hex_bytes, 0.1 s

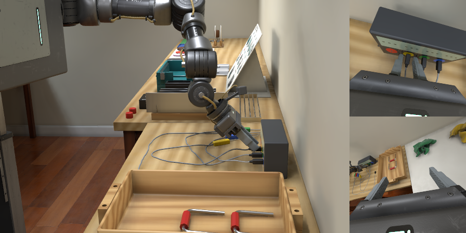R -311 189 669, 82 58 0, -13 18 -97, 110. L 204 465 1229, 69 72 -9, -13 0 -99, 26. Camera 513, -1 29 96, 100 4 0

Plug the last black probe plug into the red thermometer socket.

8008008008008008000007E8828770800800800C43
